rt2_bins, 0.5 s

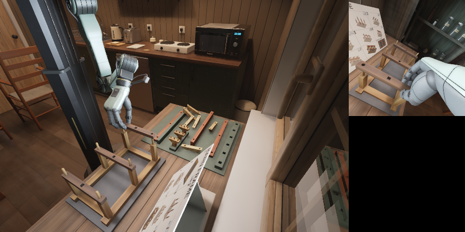R 300 -378 148, 10 -7 -99, -52 -85 0, 16, tips 19 37 148, 32 71 150, 10 72 150, -13 46 71. Base. Camera 533 -960 594, -1 82 -57, 100 1 -2

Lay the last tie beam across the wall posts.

0 128 128 104 128 128 128 253 128 128 128 128 128 128 128 128 128 128 128 128 128 128 128
